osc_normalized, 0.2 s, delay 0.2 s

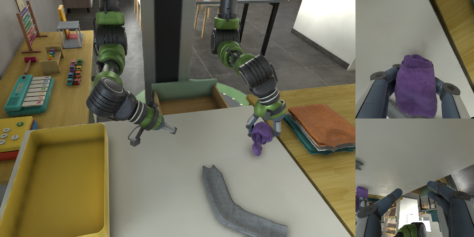R 538 -30 888, -54 34 -77, -53 -85 0, 51, tips 0 -34 146, 12 33 147, -12 33 147. L 543 297 848, 0 0 -100, 49 87 0, 13, tips 0 15 145, 12 -15 146, -12 -14 146. Base. Camera 1128 -34 1416, -76 7 -64, 5 100 4

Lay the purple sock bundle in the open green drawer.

[0.000, 0.000, 0.000, 0.000, 0.000, 0.000, 0.20, 0.000, 0.000, 0.000, 0.000, 0.000, 0.000, 0.000, 0.000, 0.000, -0.190, -0.092, 0.034, -0.033, 0.022, 0.013, 0.82, 0.000, 0.000, 0.000, 0.000, 0.000, 0.000, 0.000, 0.000, 0.000, 0.000, 0.000, 0.000]
